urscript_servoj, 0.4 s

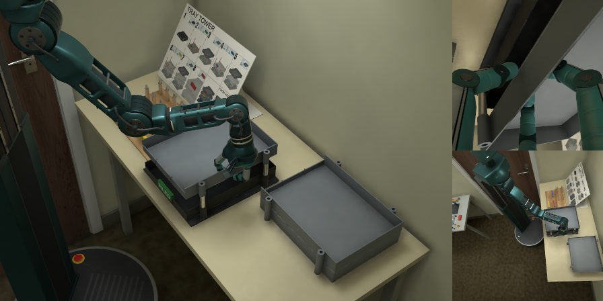R joints -9 30 70 -16 -90 -123, 527 85 129, -23 28 -93, -61 70 36, 27, tips 0 -22 153, 19 11 152, -19 11 152. Torso joints 783. Base. Camera 634 -1141 1363, -7 73 -68, 99 10 0
servoj([-0.1542, 0.5171, 1.2286, -0.2743, -1.5626, -2.1506])
rq_move(208)
set_thumb([0.000, -0.022, 0.153])
set_index([0.019, 0.011, 0.152])
set_middle([-0.019, 0.011, 0.152])
set_torso([0.783])
set_base([0.000, 0.000, 0.0000])

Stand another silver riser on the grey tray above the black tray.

servoj([-0.2354, 0.4982, 1.4989, -0.3057, -1.7297, -2.2992])
rq_move(209)
